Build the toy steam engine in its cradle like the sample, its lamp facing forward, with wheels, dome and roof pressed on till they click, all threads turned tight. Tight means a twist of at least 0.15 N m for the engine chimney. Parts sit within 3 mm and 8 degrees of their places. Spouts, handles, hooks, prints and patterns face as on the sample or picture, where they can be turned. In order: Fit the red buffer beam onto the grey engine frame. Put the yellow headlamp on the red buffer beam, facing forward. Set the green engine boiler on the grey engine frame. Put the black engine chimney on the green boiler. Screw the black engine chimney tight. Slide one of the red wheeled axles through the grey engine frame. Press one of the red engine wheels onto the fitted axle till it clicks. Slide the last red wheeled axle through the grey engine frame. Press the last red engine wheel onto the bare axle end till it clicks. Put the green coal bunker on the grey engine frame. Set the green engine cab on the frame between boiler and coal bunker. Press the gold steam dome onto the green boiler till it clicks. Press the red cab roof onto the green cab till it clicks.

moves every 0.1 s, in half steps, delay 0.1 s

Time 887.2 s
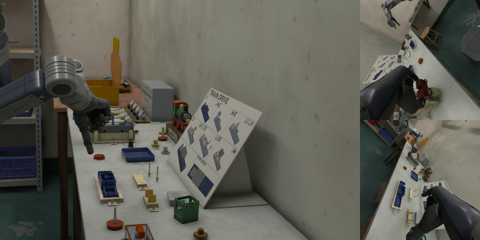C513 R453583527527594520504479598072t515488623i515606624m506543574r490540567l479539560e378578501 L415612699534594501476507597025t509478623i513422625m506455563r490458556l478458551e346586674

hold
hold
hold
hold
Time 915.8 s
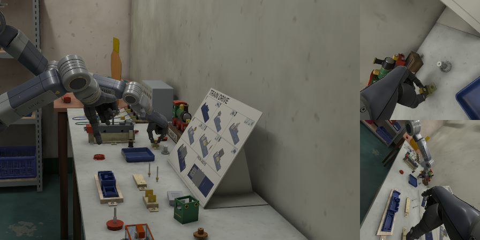C513 R453585555527594519504479598072t515488623i515606624m506543574r490540567l479539560e379582510 L484627692489594533404500470002t515467624i517443625m506457572r490459563l479461558e387565676

L497458500500508500500i505527487m500500497r500500497l501500498
L497448500500522500500m500500497r500500497l500500498
L494450500500536500500i505528486m500500497r500500497l500500498e475496534
L494458500500546500500
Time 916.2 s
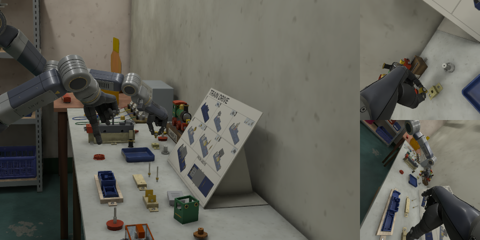C513 R453585555527594519504479598072t515488623i515606624m506543574r490540567l479539560e379582510 L484617692493594534402500482002t514466624i516443626m506456568r490460560l479461555e384565679

L496468501500548500500t504473489m500500497r500499497l500499498
L496472501500546500500
L494478500500544500500m500500497l500499498
L496484499500542500500
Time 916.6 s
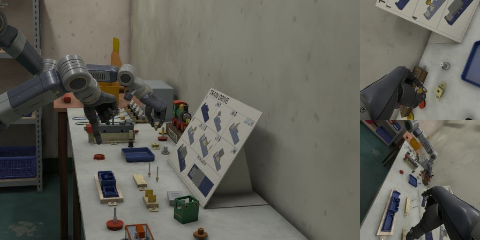C513 R453584555527594519504479598072t515488623i515606624m506543574r490540567l479539560e379582510 L484611692506594534401500517002t514466624i516443625m507456565r490459557l479460553e378565686

L497490500500532500500m500499498r499499499l500499499
L497496503500520500500
L497500500499512499500
L499500499
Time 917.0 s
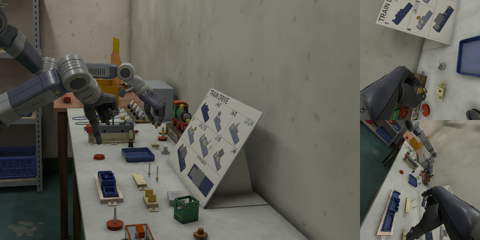C513 R453585555527594519504479598072t515488623i515606624m506543574r490540567l479539560e379582510 L484609692513594532407500538002t514466624i516443625m507455563r490458556l478459551e377563689

hold
hold
B500501500
B501507502
B502518505
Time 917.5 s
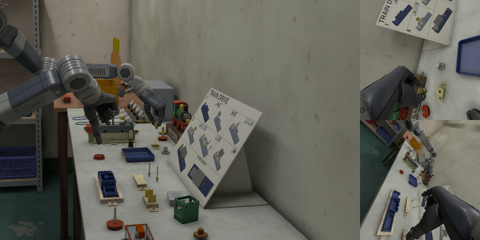C513 R453585555527594519504479598072t515488623i515606624m506543574r490540567l479539560e379582510 L484609692514594531408500539002t514466624i516443625m507455563r490458556l478459551e376563689

B504531508
B505543510
B507552512
B507557514
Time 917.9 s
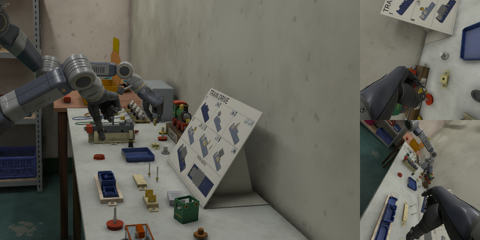C513 R453585570526594520502479598072t515488623i515606624m506543574r490540567l479539560e380582524 L481609707513594532407500537002t514466624i516443625m507455563r490458556l478459551e374563703

B507560514
B507559514
B507555513
B506549512
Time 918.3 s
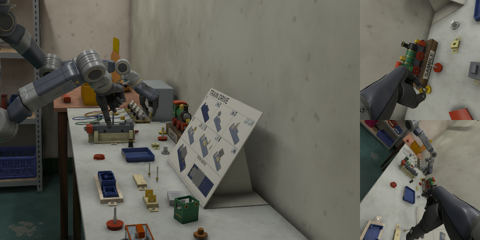C513 R452584603526594521498479598072t515488623i515606624m506543574r490540567l479539560e381582552 L474609741511594532405500533002t514466624i516443625m507455563r490458556l478459551e367563731

B504541510
B503530508
Lt505473489r500499499 B502517505
hold
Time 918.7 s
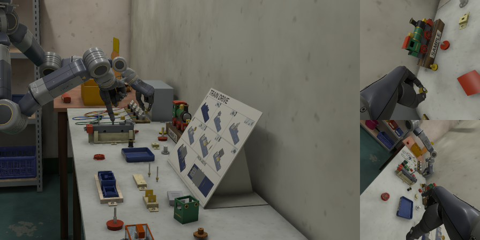C513 R450584626525594521495479598072t515488623i515606624m506543574r490540567l479539560e381582572 L468610765510594532404501530002t514466624i516443625m507455563r490458556l478459551e361563751

hold
hold
L497498497501500501500
hold
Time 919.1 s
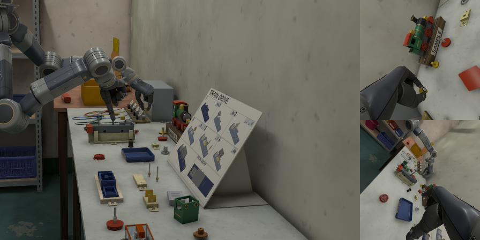C513 R451585626525594522495479598072t515488623i515606624m506543574r490540567l479539560e381582574 L468609765510594533404500529002t515466624i516443625m507455563r490457556l478459551e361564752

hold
hold
hold
hold
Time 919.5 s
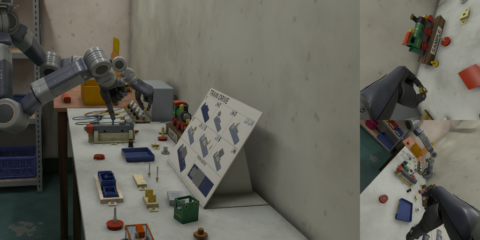C513 R451584627525594522494479598072t515488623i515606624m506543574r490540567l479539560e381582574 L467610766510594533404500529002t515466624i516443625m507455563r490457556l478459551e361563752

hold
L488488489500504500500
L478478476500508500500
L461466454500514500500
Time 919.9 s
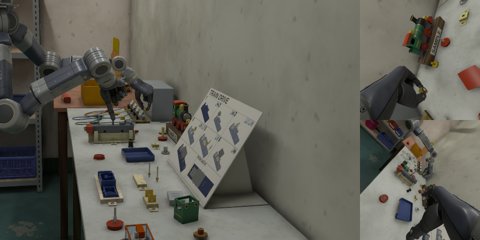C513 R451585627525594522494479598072t515488623i515606624m506543574r490540567l479539560e381582574 L467608765510594533405500531002t515466624i516443625m507455563r490457556l478459551e360564753

L446456432500522500500
L435454418500528500500
L430460411499532501500e453520499
L428468408499534501500e458518498
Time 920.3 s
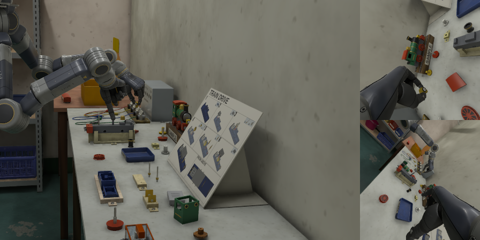C513 R450584627525594522494479598072t515488623i515606624m506543574r490540567l479539560e381582574 L456600752516594531411500545002t515466624i516443625m507455563r490457556l478459551e351569753

L428476408499536501500e460520492
L426482407499536501500e463520489
L426486407500538503500
L426492407500538503500
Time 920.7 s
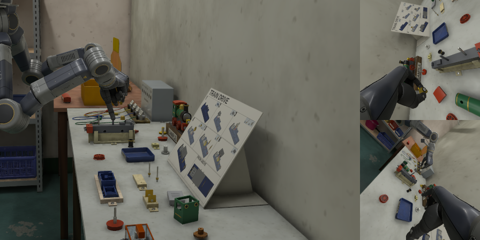C513 R451585627525594522494479598072t515488623i515606624m506543574r490540567l479539560e381582574 L440594731523594526426500567002t515466624i516443625m507455563r490457556l478459551e341574751

L426500407499538501500
L428512408499540501500
L432526412499542501500e466520472
L441544426499540501500e463518470
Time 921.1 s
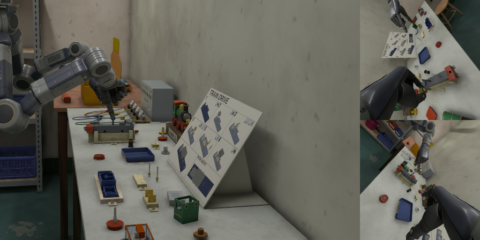C513 R451584627525594522494479598072t515488623i515606624m506543574r490540567l479539560e381582574 L424594711529594518448499586002t515466624i516443625m507455563r490457556l478459551e333579746

L454558441500534500500e464518468
L471554464500524500500
L486540486499512501500
L494520497499504501500
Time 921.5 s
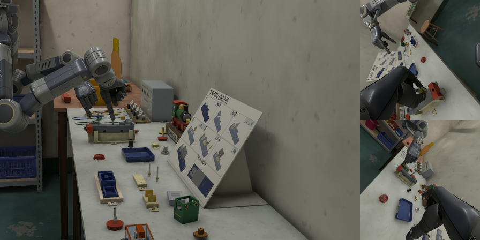C513 R450585627525594522494479598072t515488623i515606624m506543574r490540567l479539560e381582574 L414605698533594511471499596002t515466624i516443625m507455563r490457556l478459551e325583740

hold
hold
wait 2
L499502501
L499506501
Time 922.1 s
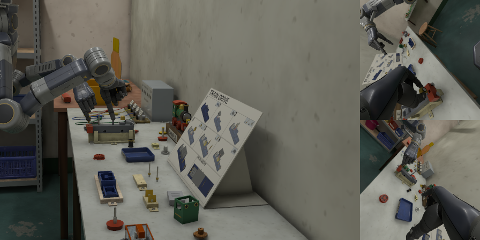C513 R451585627525594522494479598072t515488623i515606624m506543574r490540567l479539560e381582574 L414608697533594509473500596002t515466624i516443625m507455563r490457556l478459551e324583739

L497510500
L497512500501498499500
L497510500
L499510499
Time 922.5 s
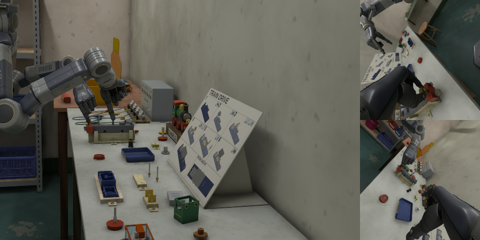C513 R451585627525594522494479598072t515488623i515606624m506543574r490540567l479539560e381582574 L414610698533594510472499596002t515466624i516443625m507455563r490457556l478459551e323583738

L500510500
L499510501
L497512500
L499512499
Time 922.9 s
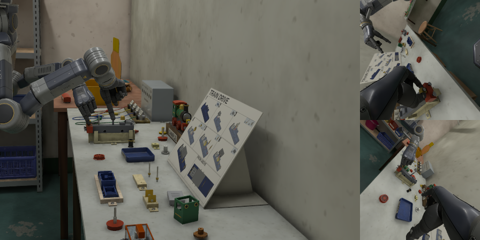C513 R451584627525594522494479598072t515488623i515606624m506543574r490540567l479539560e381582574 L414612698533594510472499596002t515466624i516443625m507455563r490457556l478459551e322584737

L499512501
L500516503
L501518501
hold
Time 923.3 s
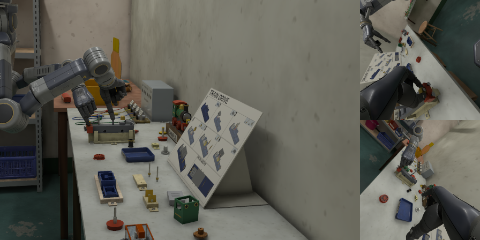C513 R450584627525594522494479598072t515488623i515606624m506543574r490540567l479539560e381582574 L414613698534593510472500596002t515467624i516443625m507455563r490457556l478459551e321584737

hold
L499508501t502486496i503514495
L499498501500500500500t500499500i500501500
L500498500t500501500i500499500
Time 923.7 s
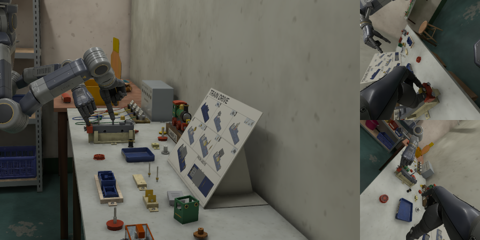C513 R450585627525594522494479598072t515488623i515606624m506543574r490540567l479539560e381582574 L414613698534594510472500596003t515467624i516443625m507455563r490457556l478459551e321584737

L497498500t500502500i499498500
L497484500t500503499i499497499
L499470504500502500500t500506499i499492499m500500502r500501502l500501502
L502458527496506501500t500505500i499492500m500503504r500503503l500501504
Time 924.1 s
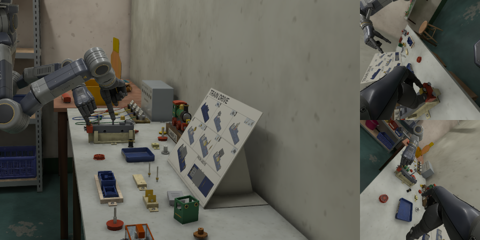C513 R451584627525594522494479598072t515488623i515606624m506543574r490540567l479539560e381582574 L414611698534593510472500596007t515470624i516441625m507455563r490457556l478459551e321584737

L505458555492510503500t500502500m500501507r500502506l500501503
L510476582490514504500t500500501m500500504r500501504l501501505
L512500600490518504500m500500503l501501504
L513516607490518504500m500500502r500500502l501501504
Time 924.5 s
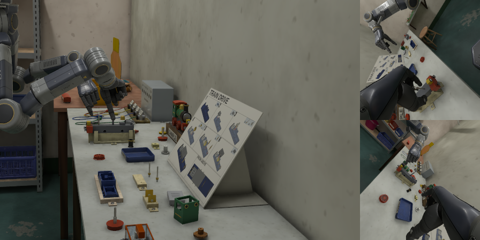C513 R451584627525594522494479598072t515488623i515606624m506543574r490540567l479539560e381582574 L416604708532595503479504598014t515474624i515432625m507457569r490460561l478460555e326579746

L513526602490516504500r500500502l500500502
L512536589490514504500m500500502r500500502
L510542573493512504500m499500502r500500502
L505538547494508503500m499500502r500500502
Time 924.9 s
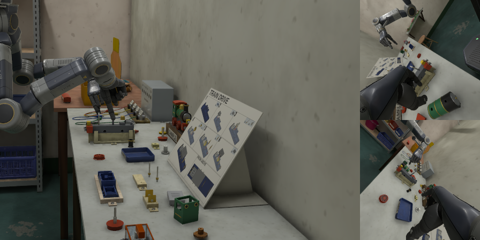C513 R451584627525594522494479598072t515488623i515606624m506543574r490540567l479539560e381582574 L419610730529595491491512599014t515474625i515432626m507457571r490460564l478461559e331573754

L500530520499504501500m500500502r500500502
L497516506
Lm500499502
L499500499500500500500
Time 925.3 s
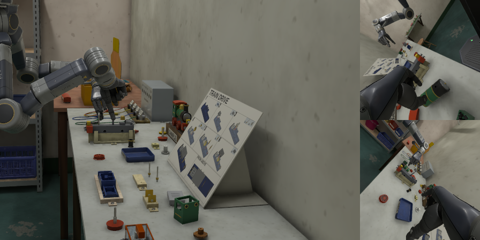C513 R451584627525594522494479598072t515488623i515606624m506543574r490540567l479539560e381582574 L420616737527596488495514599014t515474625i515432626m507458573r490460566l478461559e335571755

hold
L499500499
hold
hold
Lt500501500i500499500m500500501
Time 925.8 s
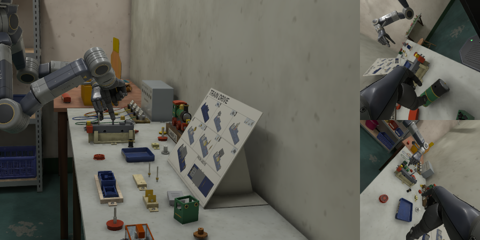C513 R451584627525594522494479598072t515488623i515606624m506543574r490540567l479539560e381582574 L420616737527596488495514599015t515474625i515432626m506457574r490460566l478461559e335571755

Lt500509502i500489502m499499512
Lt500522502i502477502m498487534
Lt500532499i506469499m499457547
Lt501529497i508474497m499443537
Lm502456516
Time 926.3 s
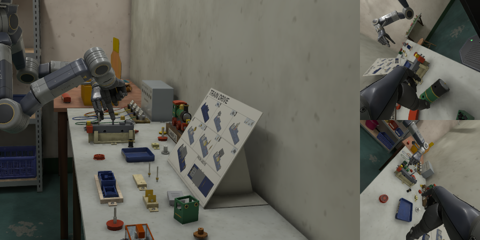C513 R451584627525594522494479598072t515488623i515606624m506543574r490540567l479539560e381582574 L420616737527596488495514599040t515489627i516415628m505452599r490460566l478461559e335571755

Lt500508498m502474502
hold
hold
hold
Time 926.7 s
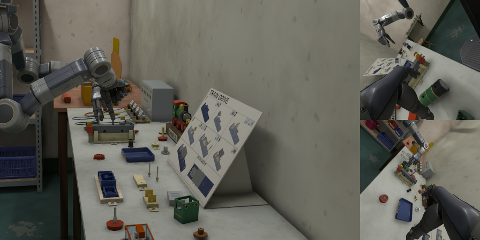C513 R451584627525594522494479598072t515488623i515606624m506543574r490540567l479539560e381582574 L420616737527596488495514599096t515512623i523395624m506395626r490460566l478461559e335571755

L499504499t500492501i500511501m500508499
L497512497t500488501i500514501m500512499
L497524497t500487501i501513500m500511500e501500499
L497534500t500487500i501511500m500512500
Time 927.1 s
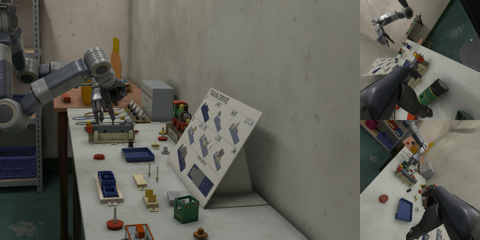C513 R451584627525594522494479598072t515488623i515606624m506543574r490540567l479539560e381582574 L420619736527596488495514599083t515503624i523407626m506403625r490460566l478461559e335572754

L497538500t500488500i500505500m500512500
L499536499t500494500i500505500m500510500
L499526499t500495500i500504500m500505500
L499516499t500496500i500502500m500501500
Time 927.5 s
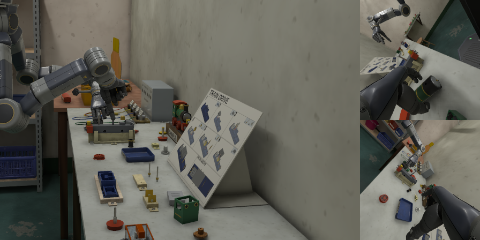C513 R451585627525594522494479598072t515488623i515606624m506543574r490540567l479539560e381582574 L420627737526596488495514599060t515491624i524415625m506416625r490460566l478461559e336573753

Lt501486499i499506500m500505499r500499498l501500498
L497500500t500496500i500502500m500503500r500499500l501500500
Lt500503500i500501500m500500501r500500501
Li500498500m500498501
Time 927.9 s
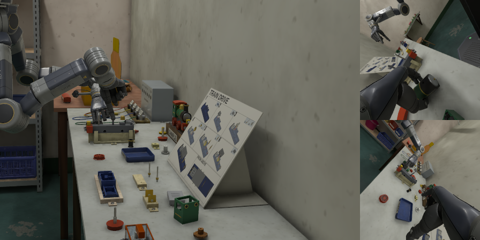C513 R451584627525594522494479598072t515488623i515606624m506543574r490540567l479539560e381582574 L420628737527596488495514599048t516483624i523420625m506420625r490459565l479461559e336573752

Lt500496500i500504500m500504500
Lt500488500i500512500m500513500
hold
Lt500497500i500502500m500502500r500500499
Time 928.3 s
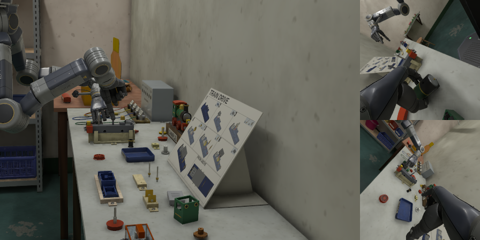C513 R451584627525594522494479598072t515488623i515606624m506543574r490540567l479539560e381582574 L420628737527596488495514599039t515480624i524426626m506426626r490460566l479461559e336573752

Lt500491498i500501499m500502498r500500497l500500499
Lt501484496i499505498m500505497l500500497
L499496499t501484496i499507498m500508497r500500497
L499482499t501484496i499509498m500510497r500500497l501500497
